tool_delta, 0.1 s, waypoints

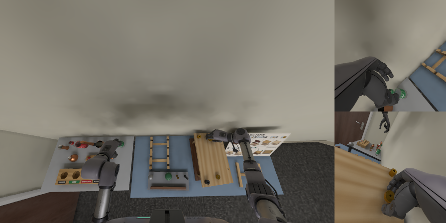R 339 887 140, -25 97 -1, -91 -23 35, 39, tips 15 20 124, 23 74 125, 5 74 125, -11 40 66, -27 37 59. L -306 723 52, -12 99 -7, -7 -8 -99, 42, tips 15 -19 124, 23 -75 126, 5 -75 125, -11 -40 66, -27 -37 59. Base. Head 0 67. Camera 1074, 0 92 39, 100 0 0

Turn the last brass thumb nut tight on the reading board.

R500503498499501482499t500500500i500500500r500500500l500500500 L500500500500500500499t500500500i500500500m500499501r500500500l500500500 B500500500 E501500
